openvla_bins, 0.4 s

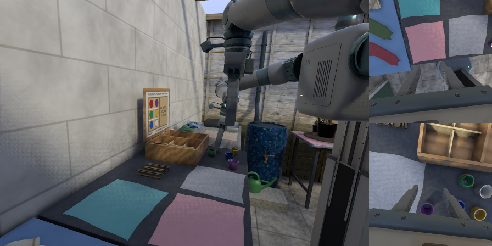R 173 119 970, -22 95 23, 30 -16 94, 72. L 128 -10 509, -4 98 19, 30 -17 94, 59. Base. Camera 409, 4 -98 -19

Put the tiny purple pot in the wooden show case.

173 160 119 128 128 128 143 128 128 128 128 128 128 118 128 128 128
